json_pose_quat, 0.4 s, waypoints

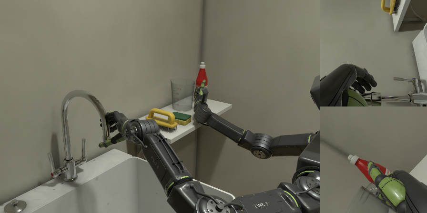R 744 -304 1058, 96 -23 18, -24 -97 4, 0, tips 64 96 79, 22 49 70, 5 50 70, -12 47 67, -29 45 62. L 631 381 1075, 79 28 -54, -49 83 -29, 52, tips 15 -13 124, 21 -80 125, 4 -80 125, -12 -81 122, -28 -82 110. Camera -94 1032 1520, 58 -75 -33, -79 -61 0
{"right": {"position": [0.744, -0.304, 1.058], "rotation": [0.105, 0.636, -0.062, 0.762], "gripper": 0.000, "thumb": [0.064, 0.096, 0.079], "index": [0.022, 0.049, 0.070], "middle": [0.005, 0.050, 0.070], "ring": [-0.012, 0.047, 0.067], "little": [-0.029, 0.045, 0.062]}, "left": {"position": [0.631, 0.381, 1.075], "rotation": [0.480, -0.295, 0.826, -0.002], "gripper": 0.052, "thumb": [0.015, -0.013, 0.124], "index": [0.021, -0.080, 0.125], "middle": [0.004, -0.080, 0.125], "ring": [-0.012, -0.081, 0.122], "little": [-0.028, -0.082, 0.110]}}

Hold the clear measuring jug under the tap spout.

{"right": {"thumb": [0.065, 0.096, 0.079], "index": [0.022, 0.049, 0.066], "middle": [0.005, 0.050, 0.066], "ring": [-0.012, 0.047, 0.063], "little": [-0.029, 0.045, 0.061]}, "left": {"position": [0.617, 0.368, 1.090], "rotation": [0.479, -0.292, 0.828, -0.005], "little": [-0.028, -0.082, 0.109]}}
